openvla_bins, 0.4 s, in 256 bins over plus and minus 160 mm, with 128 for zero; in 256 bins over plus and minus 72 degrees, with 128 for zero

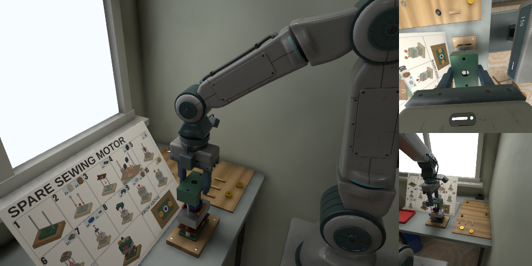R -13 132 690, -1 88 48, 89 23 -40, 56. Base. Camera 626, 1 -87 -48

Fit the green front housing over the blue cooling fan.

128 140 135 128 128 128 106 128 128 128
